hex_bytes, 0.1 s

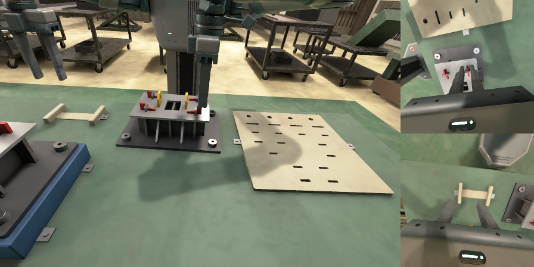R -433 225 560, 0 100 0, 100 0 -4, 60. L 21 239 475, -1 100 0, -4 0 -100, 18. Camera 358, 4 60 80, 100 -6 0

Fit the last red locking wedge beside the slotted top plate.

80080080080080080088D8D381674F80D8277FF8C4
